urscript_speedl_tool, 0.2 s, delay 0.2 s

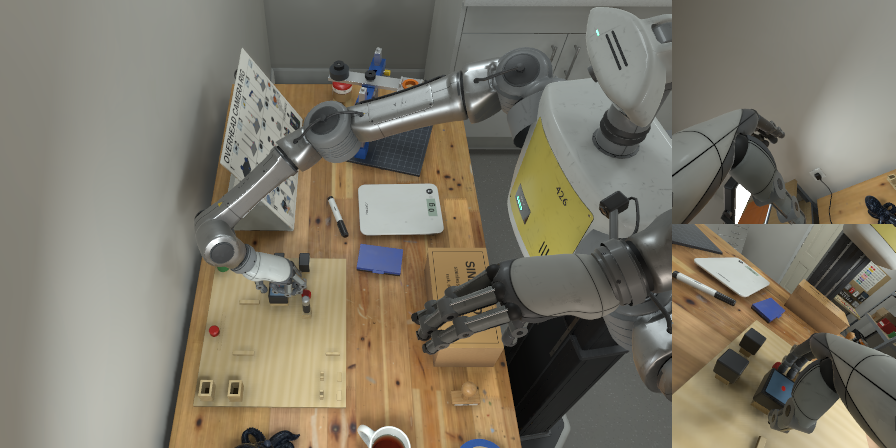R -138 1170 673, 0 100 0, 100 0 -1, 54, tips 13 15 134, 26 85 135, 7 85 135, -10 44 71. L 145 570 278, -48 87 -11, 86 49 15, 104, tips 9 10 133, 25 -112 135, 6 -113 135, -11 -113 131. Base. Camera 1229, 0 81 59, 100 0 0

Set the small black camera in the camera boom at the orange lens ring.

speedl(in_tool([0.003, -0.002, 0.000, 0.00, 0.00, 0.00]), a=5) # right
rq_move(155) # right
set_thumb([0.002, 0.012, 0.000]) # right
set_index([0.000, -0.016, 0.000]) # right
set_middle([0.000, -0.016, 0.000]) # right
set_ring([0.000, 0.000, 0.000]) # right
speedl(in_tool([0.000, 0.000, 0.000, 0.00, 0.00, 0.00]), a=5) # left
rq_move(0) # left
set_thumb([0.000, 0.000, 0.000]) # left
set_index([0.000, 0.000, 0.000]) # left
set_middle([0.000, 0.000, 0.000]) # left
set_ring([0.000, 0.000, 0.000]) # left
set_base([0.000, 0.000, 0.00])
